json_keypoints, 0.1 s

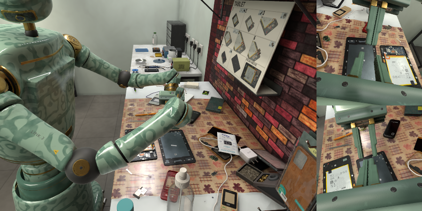R 594 8 127, -2 78 -62, 100 6 3, 1. L 591 49 110, 1 -85 -52, -100 -1 -1, 24. Base. Camera 567 -655 553, -4 87 -48, 100 5 1
{"right": {"points": [596.9, -85.8, 201.6, 583.7, 7.7, 126.8, 604.2, 8.9, 127.4]}, "left": {"points": [589.3, 151.9, 172.6, 568.8, 49.3, 109.9, 612.6, 49.6, 110.4]}, "base": [0.0, 0.0, 0.000]}

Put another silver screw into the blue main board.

{"right": {"points": [591.9, -86.0, 200.4, 579.0, 10.3, 129.1, 602.9, 10.5, 129.1]}, "left": {"points": [589.4, 147.0, 172.9, 568.8, 44.3, 110.2, 612.7, 44.6, 110.7]}, "base": [-0.1, -0.1, 0.000]}
